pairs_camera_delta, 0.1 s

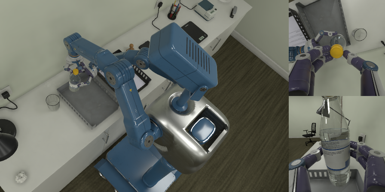R -407 -91 1462, -67 55 -49, -70 -70 17, 53, tips 0 -36 145, 12 34 146, -12 35 146. L -379 -142 1353, -21 47 86, -88 29 -37, 24, tips 0 22 146, 12 -22 147, -12 -15 145. Camera 1501, 23 -48 -85

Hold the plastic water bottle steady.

R: position x=+3 y=+2 z=+2 rotation rx=-0.9 ry=+0.8 rz=-1.3 grip=-15 thumb thumb_x=+0 thumb_y=+27 thumb_z=-8 index index_x=+0 index_y=-20 index_z=-5 middle middle_x=+0 middle_y=-21 middle_z=-4 | L: position x=+1 y=+1 z=+0 rotation rx=-0.1 ry=+0.3 rz=+0.2 grip=+9 thumb thumb_x=+0 thumb_y=+5 thumb_z=+0 index index_x=+0 index_y=-6 index_z=+0 middle middle_x=+0 middle_y=-9 middle_z=+0
